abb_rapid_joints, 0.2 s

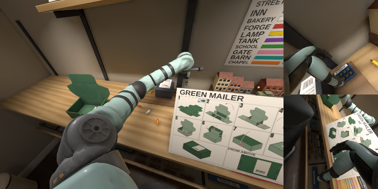R joints 64 97 -56 136 130 -56 -17, 341 -203 997, 0 0 -100, 18 98 0, 70, tips 13 -2 105, 18 81 105, 3 81 105. L joints 64 48 -28 66 64 -93 84, 686 363 972, 9 -13 -99, -81 -58 0, 66, tips 12 0 105, 18 -79 105, 3 -79 106. Torso joints 236. Base. Head 52 35. Camera 118 69 1370, 42 64 -64, 78 -62 -11
T_ROB_R: MoveAbsJ [64.4,97.0,-55.6,136.4,130.1,-55.7,-16.8], vmax, fine, tool0;
T_ROB_R: g_MoveTo 70.2;
T_ROB_R: Set_thumb [12.8,-2.1,104.6];
T_ROB_R: Set_index [18.0,80.7,105.2];
T_ROB_R: Set_middle [3.0,80.8,105.0];
T_ROB_L: MoveAbsJ [63.8,48.2,-28.3,66.4,63.8,-92.8,83.7], vmax, fine, tool0;
T_ROB_L: g_MoveTo 66.3;
T_ROB_L: Set_thumb [12.4,0.2,104.6];
T_ROB_L: Set_index [17.8,-78.6,105.2];
T_ROB_L: Set_middle [3.5,-78.7,105.5];
Set_torso [235.9];
Set_base [0.0,0.0,0.0];
Set_head [51.7,35.4];

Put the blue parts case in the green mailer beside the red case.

T_ROB_R: MoveAbsJ [64.4,96.9,-55.6,136.4,130.1,-55.8,-16.7], vmax, fine, tool0;
T_ROB_R: g_MoveTo 70.3;
T_ROB_R: Set_thumb [13.2,-2.0,104.5];
T_ROB_R: Set_index [18.0,80.9,105.2];
T_ROB_R: Set_middle [3.0,81.0,105.0];
T_ROB_L: MoveAbsJ [63.0,47.5,-28.7,64.9,62.2,-90.0,82.4], vmax, fine, tool0;
T_ROB_L: g_MoveTo 66.0;
T_ROB_L: Set_thumb [12.5,0.3,104.6];
T_ROB_L: Set_index [17.8,-78.7,105.1];
T_ROB_L: Set_middle [3.5,-78.9,105.5];
Set_base [0.0,0.1,0.0];
